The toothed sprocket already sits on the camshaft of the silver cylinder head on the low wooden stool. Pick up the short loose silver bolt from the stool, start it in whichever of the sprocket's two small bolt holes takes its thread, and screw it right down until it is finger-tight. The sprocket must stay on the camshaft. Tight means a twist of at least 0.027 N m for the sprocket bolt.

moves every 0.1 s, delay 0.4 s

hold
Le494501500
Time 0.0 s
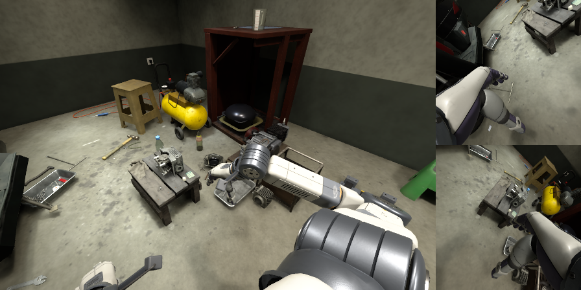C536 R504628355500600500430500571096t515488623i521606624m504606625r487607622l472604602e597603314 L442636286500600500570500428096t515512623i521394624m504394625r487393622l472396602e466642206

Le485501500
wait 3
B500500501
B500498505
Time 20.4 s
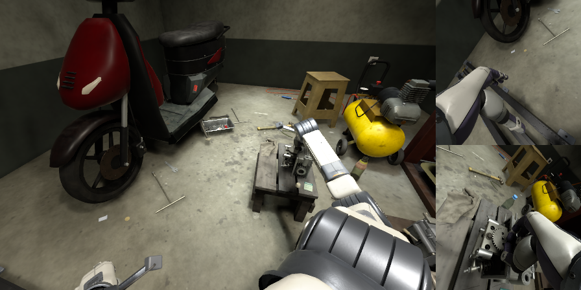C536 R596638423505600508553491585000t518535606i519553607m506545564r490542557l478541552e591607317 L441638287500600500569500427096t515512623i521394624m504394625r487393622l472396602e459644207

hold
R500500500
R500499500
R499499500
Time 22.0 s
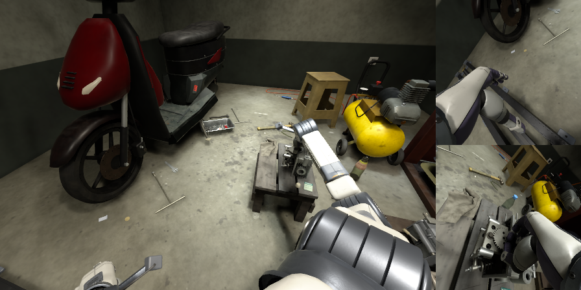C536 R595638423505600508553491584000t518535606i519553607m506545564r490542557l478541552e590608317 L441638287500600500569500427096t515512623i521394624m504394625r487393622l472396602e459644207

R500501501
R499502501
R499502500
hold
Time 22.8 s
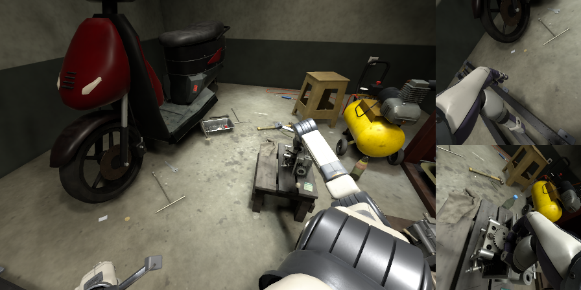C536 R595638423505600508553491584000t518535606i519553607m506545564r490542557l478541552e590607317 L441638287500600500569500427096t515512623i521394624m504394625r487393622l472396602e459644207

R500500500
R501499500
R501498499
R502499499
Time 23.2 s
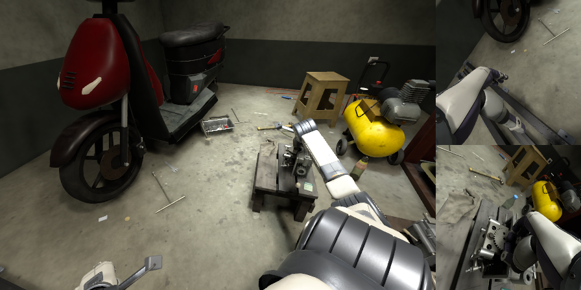C536 R595638423505600508553491584000t518535606i519553607m506545564r490542557l478541552e590607317 L441638287500600500569500427096t515512623i521394624m504394625r487393622l472396602e459644207

hold
R501502500
R500502500
R500502500
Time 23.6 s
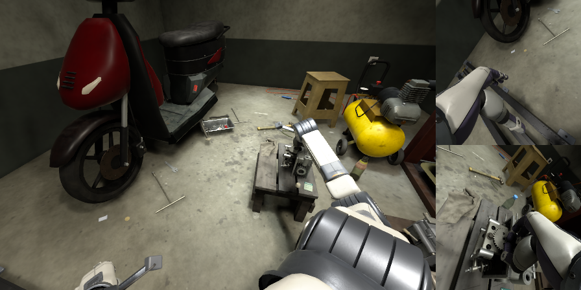C536 R595638423505600507553491584000t518535606i519553607m506545564r490542557l478541552e590607317 L441638287500600500569500427096t515512623i521394624m504394625r487393622l472396602e459644207

R500502500
hold
hold
R500500500
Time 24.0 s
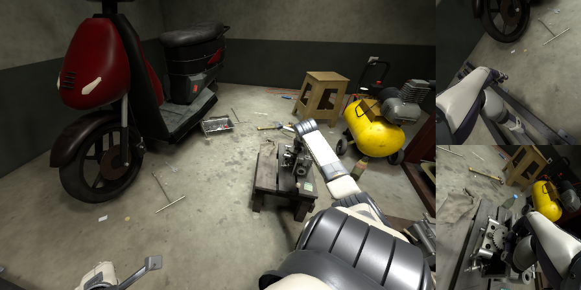C536 R596638423505600508553491584000t518535606i519553607m506545564r490542557l478541552e590607317 L441638287500600500569500427096t515512623i521394624m504394625r487393622l472396602e459644207

R500499500
R500499502
R500499503
R500500503
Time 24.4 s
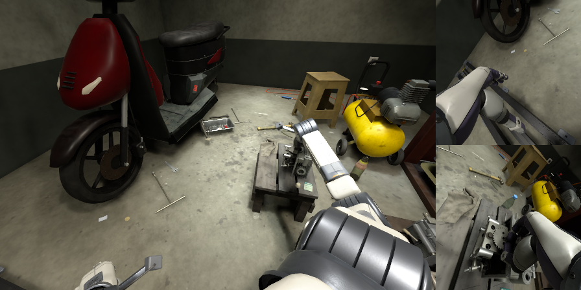C536 R596638423505600508553491584000t518535606i519553607m506545564r490542557l478541552e590608317 L441638287500600500569500427096t515512623i521394624m504394625r487393622l472396602e459644207

hold
R500502501
R500502500
hold
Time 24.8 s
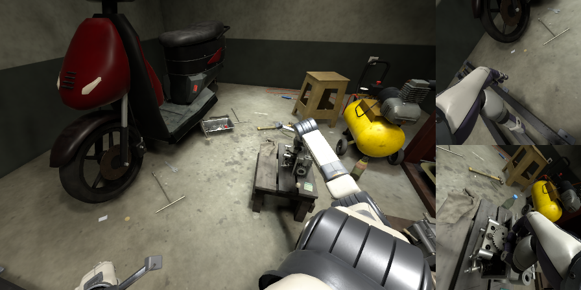C536 R596638423505600507553491584000t518535606i519553607m506545564r490542557l478541552e590607318 L441638287500600500569500427096t515512623i521394624m504394625r487393622l472396602e459643207

R500502500
hold
hold
R500500500
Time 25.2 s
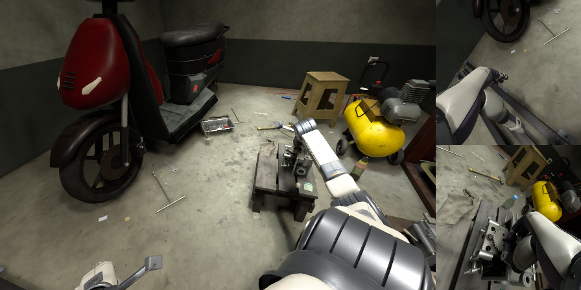C536 R596638424505600508553491584000t518535606i519553607m506545564r490542557l478541552e590607318 L441638287500600500569500427096t515512623i521394624m504394625r487393622l472396602e459643207

R500499500
R501499499
R502499499
R501500499
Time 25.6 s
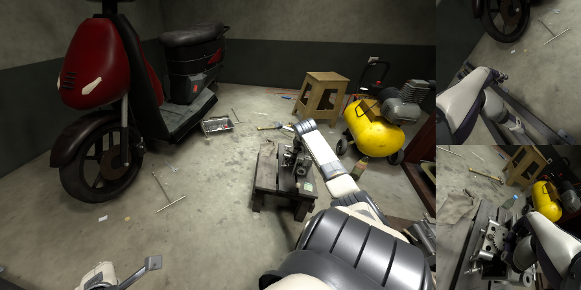C536 R596638424505600508553491584000t518535606i519553607m506545564r490542557l478541552e590607318 L441638287500600500569500427096t515512623i521394624m504394625r487393622l472396602e459644207

R500501500
R500502500
R500502500
hold
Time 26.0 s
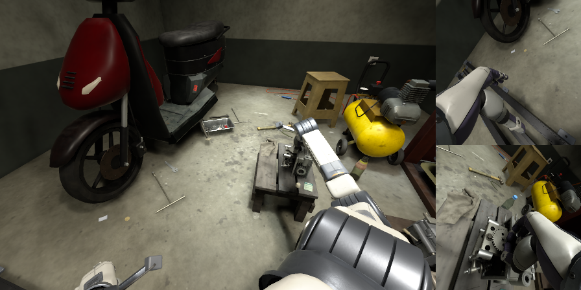C536 R596637424505600508553491584000t518535606i519553607m506545564r490542557l478541552e590607318 L441638287500600500569500427096t515512623i521394624m504394625r487393622l472396602e459643207

R500502500
hold
hold
R500500500
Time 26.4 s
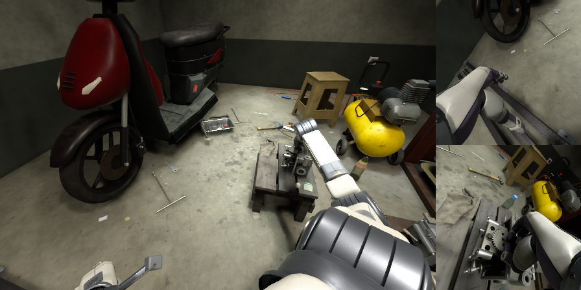C536 R596638424505600508553491584000t518535606i519553607m506545564r490542557l478541552e590607318 L441638287500600500569500427096t515512623i521394624m504394625r487393622l472396602e459644207

R500499500
R498499500e502497501
R497499500
R497500500
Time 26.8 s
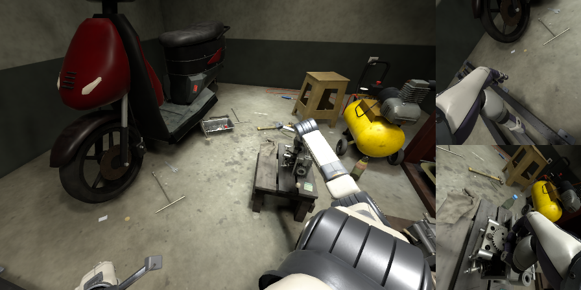C536 R596638424505600508553491584000t518535606i519553607m506545564r490542557l478541552e590607318 L441638287500600500569500427096t515512623i521394624m504394625r487393622l472396602e459644207

R499501500
R499502500
R500502500
hold
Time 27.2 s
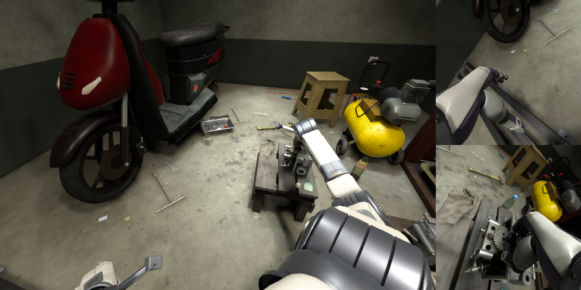C536 R595638423505600508553491584000t518535606i519553607m506545564r490542557l478541552e591607317 L441638287500600500569500427096t515512623i521394624m504394625r487393622l472396602e459643207

hold
R500500500
R500499500
R502499499
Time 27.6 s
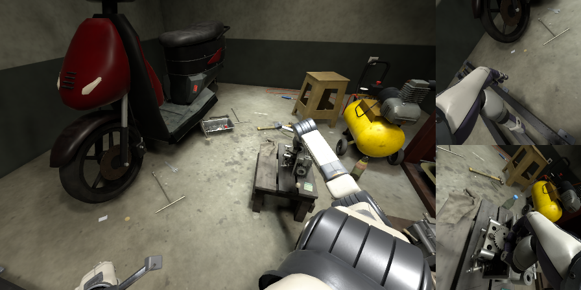C536 R595638424505600508553491584000t518535606i519553607m506545564r490542557l478541552e591607318 L441638287500600500569500427096t515512623i521394624m504394625r487393622l472396602e459644207

R504499498
hold
R501501499
R500502500
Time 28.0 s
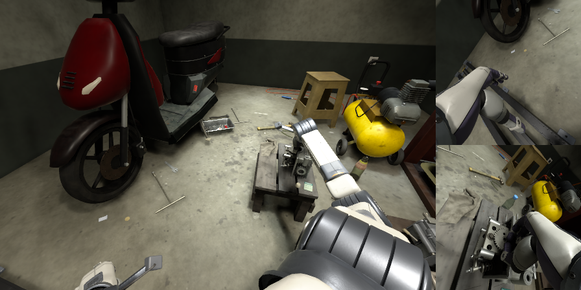C536 R595638423505600508553491584000t518535606i519553607m506545564r490542557l478541552e591607317 L441638287500600500569500427096t515512623i521394624m504394625r487393622l472396602e459644207

R500503500
hold
hold
hold
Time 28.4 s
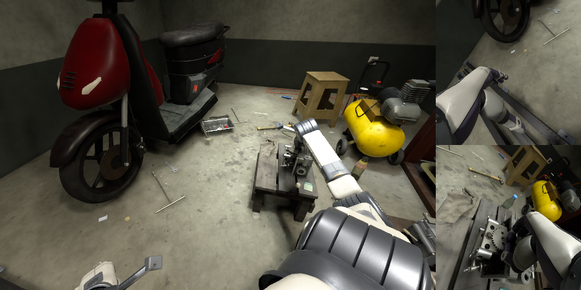C536 R596638423505600508553491585000t518535606i519553607m506545564r490542557l478541552e591607317 L441638287500600500569500427096t515512623i521394624m504394625r487393622l472396602e459644207

R501500500
R500499500
R498499500
R496499501
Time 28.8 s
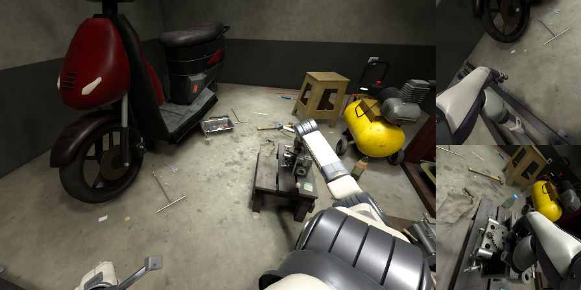C536 R596638423505600508553491584000t518535606i519553607m506545564r490542557l478541552e591607317 L441638287500600500569500427096t515512623i521394624m504394625r487393622l472396602e459644207

R497500501
R499501500
R500502499
R500502500
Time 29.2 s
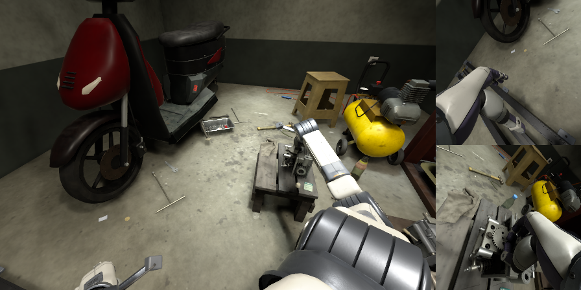C536 R596638423505600508553491584000t518535606i519553607m506545564r490542557l478541552e591607317 L441638287500600500569500427096t515512623i521394624m504394625r487393622l472396602e459644207

R500502500
R500502500
hold
hold
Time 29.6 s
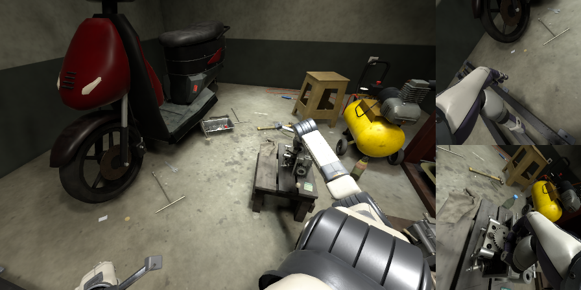C536 R595638423505600508553491584000t518535606i519553607m506545564r490542557l478541552e591607317 L441638287500600500569500427096t515512623i521394624m504394625r487393622l472396602e459644207

R500500500
R500499500
R501499499
R502499499
R502500499
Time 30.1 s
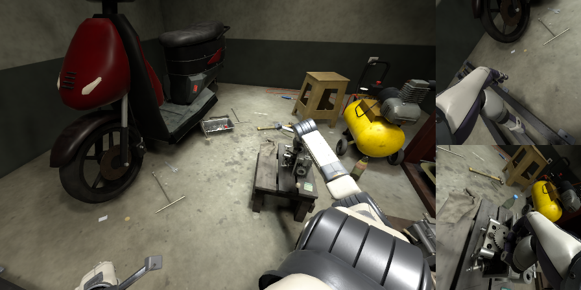C536 R595638423505600508553491584000t518535606i519553607m506545564r490542557l478541552e591607317 L441638287500600500569500427096t515512623i521394624m504394625r487393622l472396602e459644207

R501501500
R500502500
R500502500
R500502500
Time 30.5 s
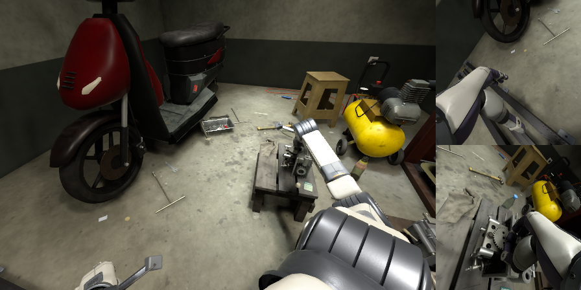C536 R595638423505600508553491584000t518535606i519553607m506545564r490542557l478541552e591607317 L441638287500600500569500427096t515512623i521394624m504394625r487393622l472396602e459644207

hold
hold
R500500500
R500497500
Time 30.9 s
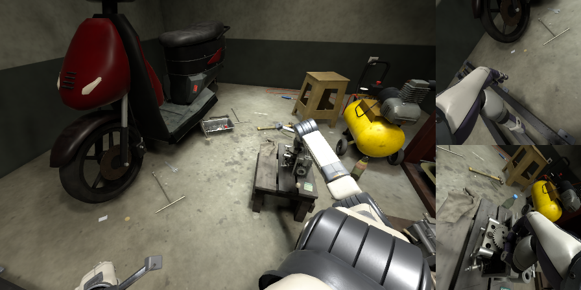C536 R596638423505600508553491584000t518535606i519553607m506545564r490542557l478541552e591607317 L441638287500600500569500427096t515512623i521394624m504394625r487393622l472396602e459644207

R500495500
R500493500
hold
hold
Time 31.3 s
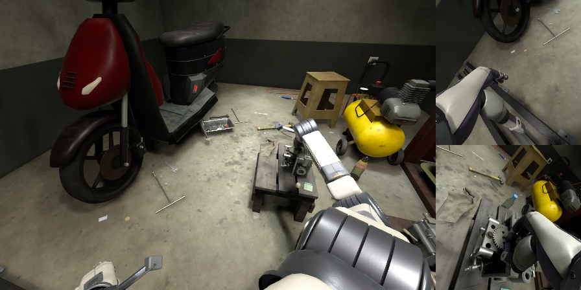C536 R596638423505600508553491584000t518535606i519553607m506545564r490542557l478541552e591607317 L441638287500600500569500427096t515512623i521394624m504394625r487393622l472396602e459644207

hold
R498501502
R496502504
R496503504
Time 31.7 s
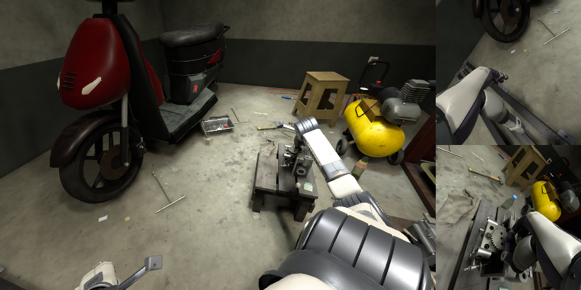C536 R596636422505600508553491584000t518535606i519553607m506545564r490542557l478541552e591607317 L441638287500600500569500427096t515512623i521394624m504394625r487393622l472396602e459644207

R497503502
R498503501
hold
R500502500
hold
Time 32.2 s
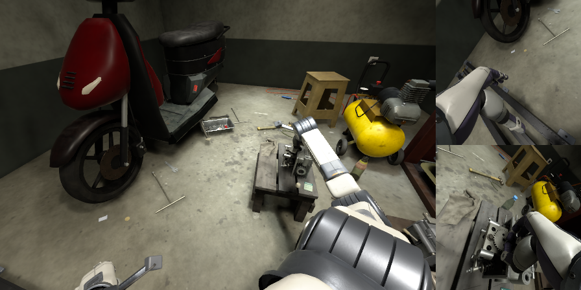C536 R595637424505600508553491584000t518535606i519553607m506545564r490542557l478541552e590607318 L441638287500600500569500427096t515512623i521394624m504394625r487393622l472396602e459644207

hold
hold
hold
R500501500
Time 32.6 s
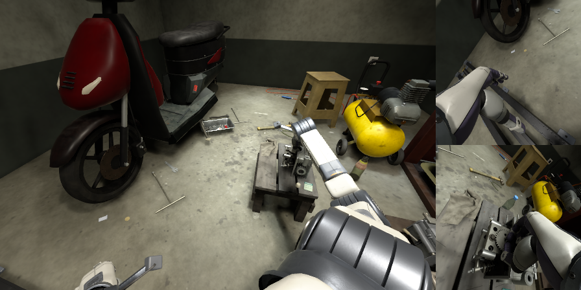C536 R594637424505600508553491584000t518535606i519553607m506545564r490542557l478541552e590607318 L441638287500600500569500427096t515512623i521394624m504394625r487393622l472396602e459644207

R500502500
R500502500
hold
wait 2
R501502499
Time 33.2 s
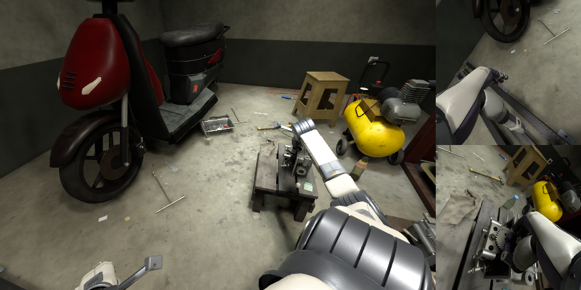C536 R594638424505600508553491584000t518535606i519553607m506545564r490542557l478541552e590607318 L441638287500600500569500427096t515512623i521394624m504394625r487393622l472396602e459644207

hold
R502501499
R502501499
R502501499
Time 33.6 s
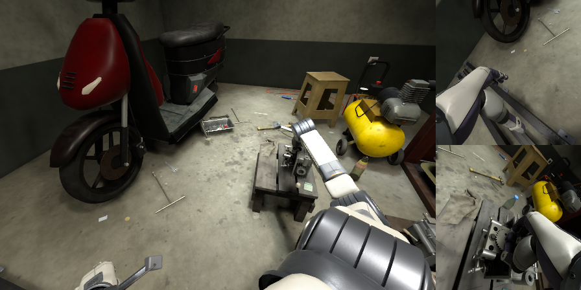C536 R594638424505600508553491584000t518535606i519553607m506545564r490542557l478541552e590607318 L441638287500600500569500427096t515512623i521394624m504394625r487393622l472396602e459644207

hold
hold
R501501499
hold
